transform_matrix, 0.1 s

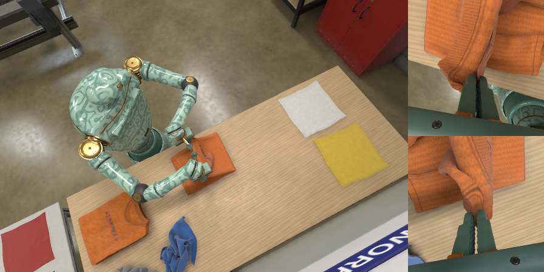R 595 -151 988, 14 12 -98, 70 69 18, 6. L 445 -3 989, 13 13 -98, -69 -70 -18, 4. Base. Camera 775 -346 2189, -20 31 -93, 94 33 -9
right matrix: -0.703 0.698 0.139 0.595 0.711 0.693 0.121 -0.151 -0.012 0.183 -0.983 0.988; gripper: 0.006
left matrix: 0.710 -0.693 0.129 0.445 -0.705 -0.697 0.132 -0.003 -0.001 -0.184 -0.983 0.989; gripper: 0.004
base: 0.000 0.000 0.000

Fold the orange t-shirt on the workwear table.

right matrix: -0.706 0.684 0.181 0.587 0.708 0.687 0.167 -0.160 -0.010 0.246 -0.969 0.978; gripper: 0.007
left matrix: 0.709 -0.683 0.173 0.437 -0.705 -0.686 0.181 -0.012 -0.005 -0.251 -0.968 0.979; gripper: 0.001
